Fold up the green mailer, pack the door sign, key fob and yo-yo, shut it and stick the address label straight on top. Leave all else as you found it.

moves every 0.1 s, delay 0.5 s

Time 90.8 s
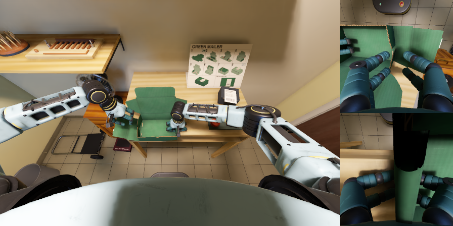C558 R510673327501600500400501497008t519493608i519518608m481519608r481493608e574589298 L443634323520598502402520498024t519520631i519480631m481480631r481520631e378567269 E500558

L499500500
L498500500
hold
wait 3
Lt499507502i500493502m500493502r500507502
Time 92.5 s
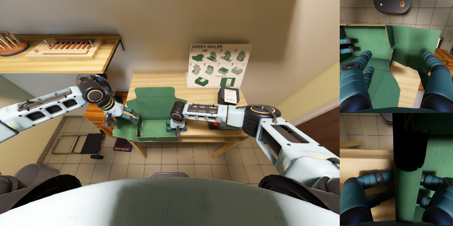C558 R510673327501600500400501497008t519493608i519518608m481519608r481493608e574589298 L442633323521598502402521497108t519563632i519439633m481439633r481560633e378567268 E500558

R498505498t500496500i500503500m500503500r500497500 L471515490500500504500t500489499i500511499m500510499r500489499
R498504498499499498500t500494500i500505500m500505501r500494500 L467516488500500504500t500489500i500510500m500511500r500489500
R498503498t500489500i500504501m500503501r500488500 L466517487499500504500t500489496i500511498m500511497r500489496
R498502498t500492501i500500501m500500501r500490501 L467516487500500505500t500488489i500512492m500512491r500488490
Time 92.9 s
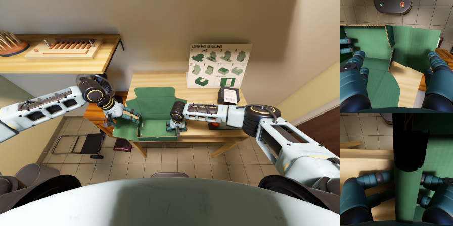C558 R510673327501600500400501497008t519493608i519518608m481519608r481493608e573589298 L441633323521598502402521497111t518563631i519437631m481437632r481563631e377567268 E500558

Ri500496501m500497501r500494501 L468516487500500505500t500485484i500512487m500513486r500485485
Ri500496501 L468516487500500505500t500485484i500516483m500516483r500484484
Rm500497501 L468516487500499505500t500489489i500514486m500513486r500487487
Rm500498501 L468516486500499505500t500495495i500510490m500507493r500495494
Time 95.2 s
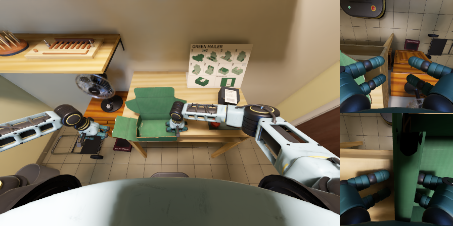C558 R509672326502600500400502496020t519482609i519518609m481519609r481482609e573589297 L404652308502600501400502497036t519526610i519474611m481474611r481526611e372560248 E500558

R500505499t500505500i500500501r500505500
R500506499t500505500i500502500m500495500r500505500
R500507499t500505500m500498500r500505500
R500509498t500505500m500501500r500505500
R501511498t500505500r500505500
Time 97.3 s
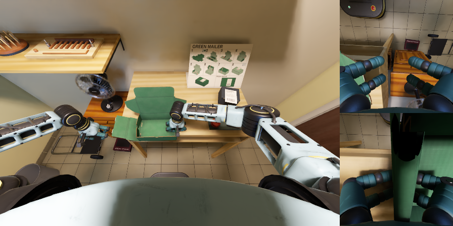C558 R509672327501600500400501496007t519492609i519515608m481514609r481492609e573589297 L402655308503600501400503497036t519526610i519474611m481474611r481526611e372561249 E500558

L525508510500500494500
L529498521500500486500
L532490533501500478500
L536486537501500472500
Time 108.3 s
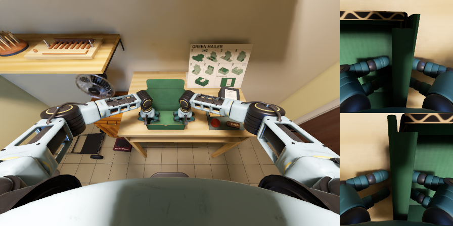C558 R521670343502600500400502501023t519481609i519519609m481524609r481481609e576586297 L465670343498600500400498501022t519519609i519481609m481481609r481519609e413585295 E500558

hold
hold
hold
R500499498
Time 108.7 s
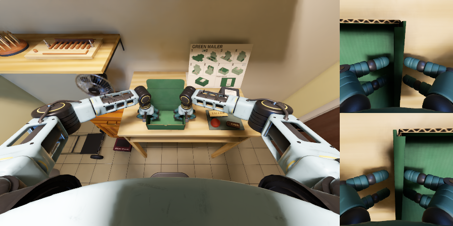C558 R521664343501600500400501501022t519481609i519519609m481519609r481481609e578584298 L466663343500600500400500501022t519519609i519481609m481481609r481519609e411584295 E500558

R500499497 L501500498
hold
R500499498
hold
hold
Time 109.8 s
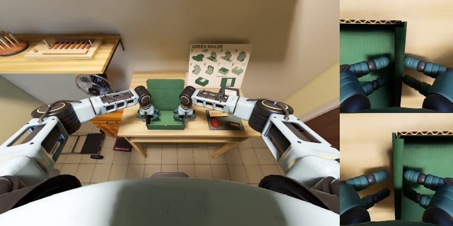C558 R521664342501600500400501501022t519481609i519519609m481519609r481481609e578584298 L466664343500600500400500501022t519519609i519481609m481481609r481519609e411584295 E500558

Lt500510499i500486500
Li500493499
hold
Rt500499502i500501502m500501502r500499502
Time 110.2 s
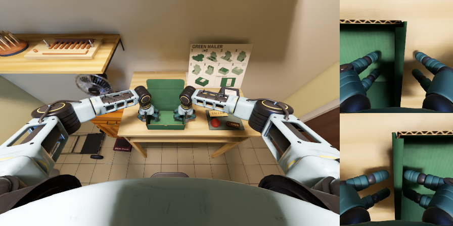C558 R521664342501600500400501501022t519481609i519519609m481519609r481481609e578584298 L466664343500600500400500501092t519556632i519448631m481448631r481552632e411584295 E500558

Rt500490512i500510512m500510512r500490512
Rt500475521i500527521m500527521r500473521
Rt500460520i500538521m500538521r500462521
Rt500465511i500534513m500534513r500466513
Ri500526504m500526504r500474504
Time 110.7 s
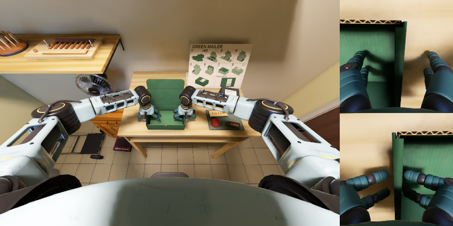C558 R521664342501600500400501501022t519481609i519519609m481519609r481481609e578584298 L466664343500600500400500501112t519565631i519434631m481434631r481566631e411584295 E500558

Rt500490499r500486499
hold
Rm500503499
R500493499t500512501i500489500m500490500r500510500e501494503 L500494499t500489500i500510500m500511500r500490500
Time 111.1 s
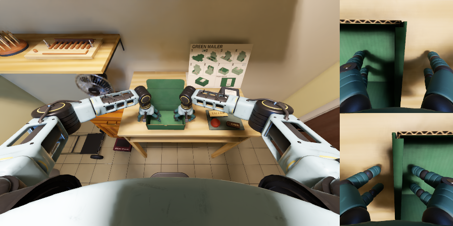C558 R521664342501600500400501501080t519450631i519547630m481546630r481454630e578584298 L466664343500600500400500501112t519566631i519434631m481433631r481566631e411584295 E500558

R500480498t500513500m500489500r500512500 L500482499t500488500i500512500m500512500r500488500e496490503
R501468498t500512500i500489500m500489500r500512500 L500470499t500488500i500511500
R502460497t500510499i500490499m500490499r500511499 L500463499t500489499i500510499m500509499r500490499
R508458496500501500500t500511500i500490500m500490500r500511500 L498461498500501500500t500489499i500511499m500510499r500490499
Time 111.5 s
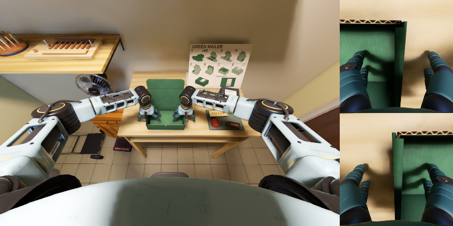C558 R521664342501600500400501501112t519434631i519566631m481565631r481435631e578584298 L466664343500600500400500501112t519566631i519434631m481433631r481566631e411584295 E500558

R518457493500503500500t500505500i500490500m500490500r500510500 L497460498500503499500t500488500i500511500m500511500r500490500
R532462493500510500500t500505500i500496500m500496500r500505500 L490459497500510497500t500487500i500512500m500511500r500489500
R544473495499519500500t500503500i500496500m500496500r500504500 L481460495501519494500t500487500i500512500m500512500r500488500
R551484501499533500500i500496500m500496500 L474462496501526492500t500493500i500512500m500511500r500489500
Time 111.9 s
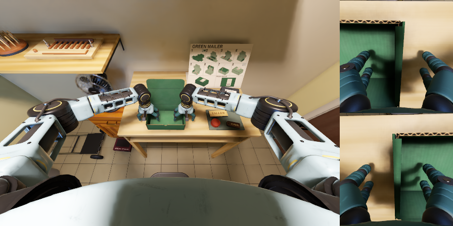C558 R521657342501600500400501501091t519447631i519555632m481555632r481446631e581580299 L466658343500600500400500501092t519553631i519445632m481445632r481555632e409580295 E500558

R554493507499548500500t500505500i500492500m500492500r500509500 L472466497502528491500t500495500i500510500m500511500r500489500
R554498513500557500500t500501500i500498500m500498500r500501500e524496484 L473470499502527492500t500497500i500505500m500505500r500495500
R554500516500558500500m500499500e521496485 L476474500503526492500i500504500m500505500r500495500
R555502516500553499500e517496487 L478476501503524493500t500496500i500507499m500506499r500494499
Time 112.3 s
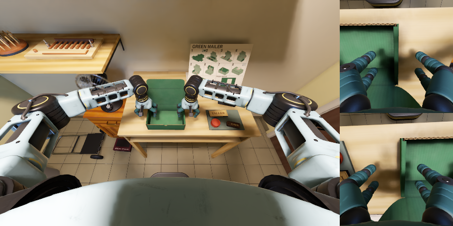C558 R527644340501600501400501507074t519456631i519546632m481546632r481456631e591575296 L464645342502600501400502507065t519538631i519458631m481456631r481543631e403575294 E500558

R555506516500547499500t500499500 L479478501504523493500t500499500i500502500m500503500r500498500
R556510515501542499500 L480481501505523494500
R556516515501539500500 L481485501506522494500t500501500r500501500
R555519515501535499500 L485489501505519495500
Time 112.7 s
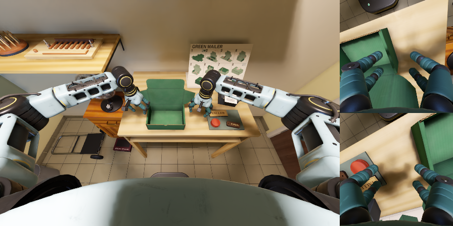C558 R545641343500600500417500556065t519459631i519541632m481541632r481460631e600573290 L455633342512599501408511537048t519532631i519468631m481466631r481533631e393570288 E500558

R552521514501531499500 Li500499500
R544519512501524499500 L496497500502506498500
R528513507501515500500
hold
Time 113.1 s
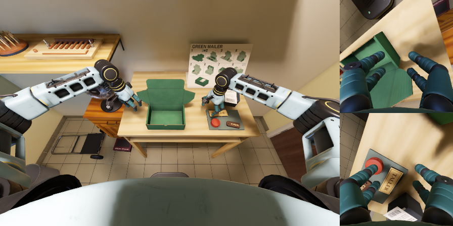C558 R563644349500600499458501591068t519458631i519542632m481541632r481458631e605573286 L448627342520598501422515561043t519530631i519471631m481470631r481530631e387567282 E500558

hold
hold
hold
hold
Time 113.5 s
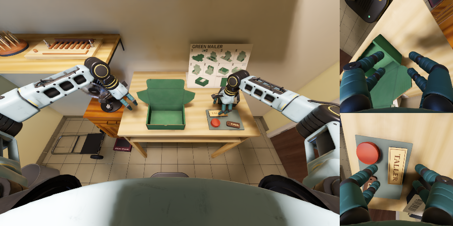C558 R579650354500600499491501600068t519458631i519542632m481541632r481458631e605575284 L446625343524597502432516571044t519530631i519470631m481470631r481531631e386567280 E500558

hold
R498512498t500502500i500498500m500498500r500503500
R497524497t500506499i500491499m500491499r500509499
R497531496t500503500i500497500m500497500r500504500
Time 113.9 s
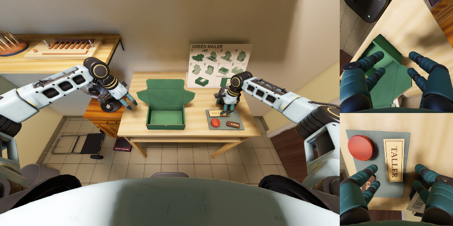C558 R581651354500600500495500600068t519458631i519542632m481541632r481458631e605575284 L446624343524597502432515572045t519530631i519470631m481470631r481531631e386567280 E500558

R498529497500499500500t500499500i500500499m500501500r500499500
R499524498i500503500m500504500
R500519499t500498500
R500515498e493504505
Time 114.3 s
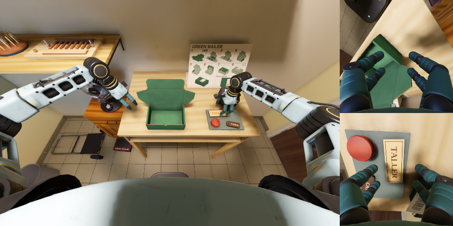C558 R581655354500600500495500600064t519460631i519540631m481540631r481460631e604577285 L446625343524597502432515571045t519530631i519470631m481470631r481531631e386567281 E500558

R500511498
hold
hold
hold
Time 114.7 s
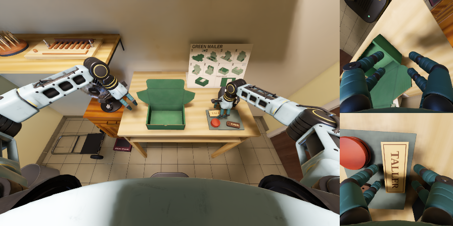C558 R580663354500600499494501600064t519460631i519540631m481540631r481460631e602581285 L446625343524597502432515571045t519530631i519470631m481470631r481531631e386567280 E500558

hold
R500502499t500505500i500495500m500495500r500505500
R500501499
R500500499 L500499499
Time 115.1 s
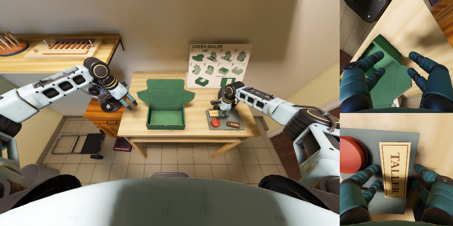C558 R580666354500600499494501600064t519460631i519540631m481540631r481460631e601581287 L446625343524597502432515571045t519530631i519470631m481470631r481531631e386567281 E500558

Rt500505500i500495500m500495500r500505500
Rt500505500i500495500m500495500r500505500
Rt500505500i500495500m500495500r500505500
Rt500505500i500495500m500495500r500505500
Rt500505500i500495500m500495500r500505500
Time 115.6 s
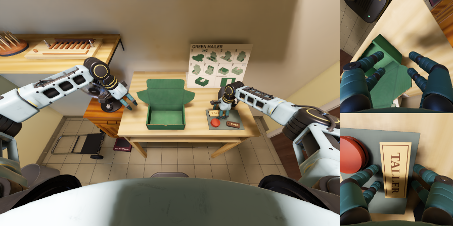C558 R580666354500600499494501600059t519462631i519537631m481537631r481461631e601581287 L446625343524597502432515571045t519530631i519470631m481470631r481531631e386567281 E500558

Rt500505500i500499500m500495500r500505500
Rt500505500m500495500r500500501
Rt500505500m500499500r500499500
R500500499i500492498m500492498r500507499
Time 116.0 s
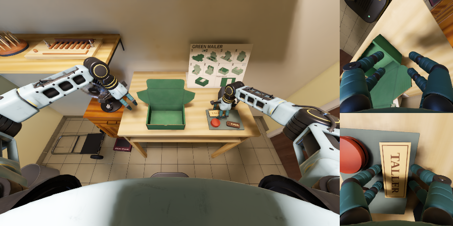C558 R580666354500600499494501600050t519466631i519532631m481532631r481465631e601581286 L446624343524597502432516571045t519530631i519470631m481470631r481531631e386567281 E500558

R500495499t500508498i500484496m500484496r500516497
R500490499t500513497i500477494m500478493r500522495
R500481499i500479495
R498474498500499500500
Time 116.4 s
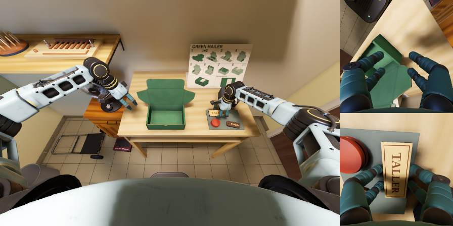C558 R580665354500600499494501600046t519469631i519532631m481529632r481467631e601581286 L446624343524597502432515571045t519530631i519470631m481470631r481531631e386567281 E500558

R492469496500494500500i500481495
R481467492500485500500
R460465485500468500500
R439464479500452500500
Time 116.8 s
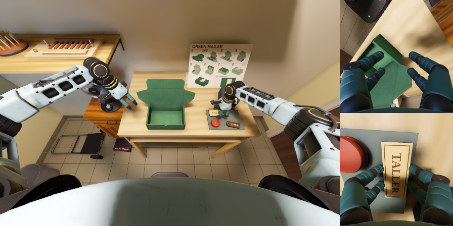C558 R580664354500600500494500600043t519470631i519529631m481528631r481469631e602580285 L445625343524597502432516571045t519530631i519470631m481470631r481531631e386567280 E500558

R425468474499441500500e491491513
R418474474499436500500
R418482475499433500500
R419489478499433500500
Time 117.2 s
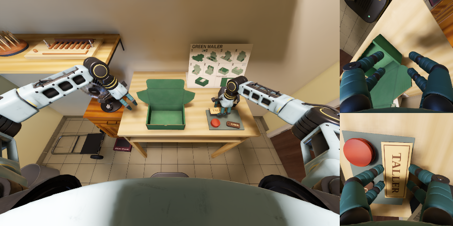C558 R577654352500600500484500599043t519470631i519529631m481528631r481469631e605576285 L445624343524597502432515571045t519530631i519470631m481470631r481531631e386567280 E500558

R422493482499439500500
R423496487499450501500e454502528
R426498493499467501500
R428500499
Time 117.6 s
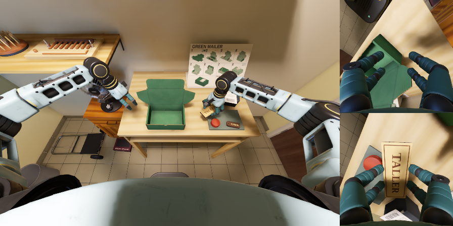C558 R553644345501600500428500569043t519470631i519529631m481528631r481469631e601574289 L445624343524597502432515571045t519530631i519470631m481470631r481531631e386567281 E500558

R431502502
R432503504
R434505505
R437506505
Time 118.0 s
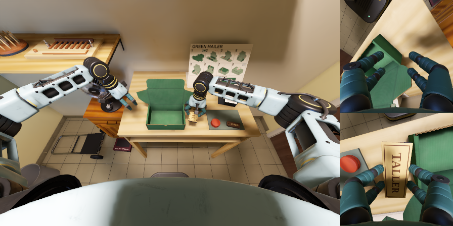C558 R527642340501600500401501510043t519470631i519529631m481528631r481469631e587575298 L446624343524597502432515571045t519530631i519470631m481470631r481531631e386567280 E500558

R445506504
R456506503
R473504502
hold
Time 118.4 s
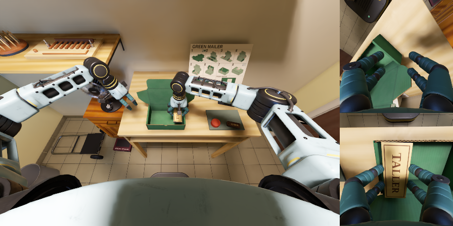C558 R504643341501600499400501500043t519470631i519529631m481528631r481469631e567577304 L446625343524597502432515571045t519530631i519470631m481470631r481531631e386567280 E500558

hold
hold
R501500499501500500500
hold
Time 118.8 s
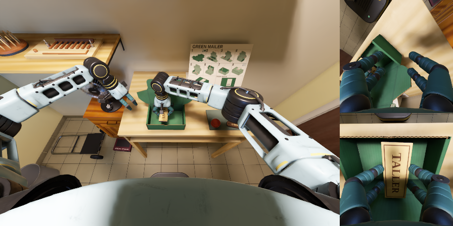C558 R487645343501600499400501500043t519470631i519529631m481528631r481469631e550578304 L446625343524597502432516571045t519530631i519470631m481470631r481531631e386567280 E500558

hold
R501512503
R502527506
R502545506
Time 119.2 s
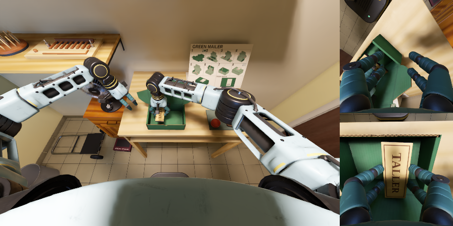C558 R484646343500600499400500501043t519470631i519529631m481528631r481469631e549578303 L446625343524597502432516571045t519530631i519470631m481470631r481531631e386567280 E500558

R502554503
R502547500
R502533499
R501518498
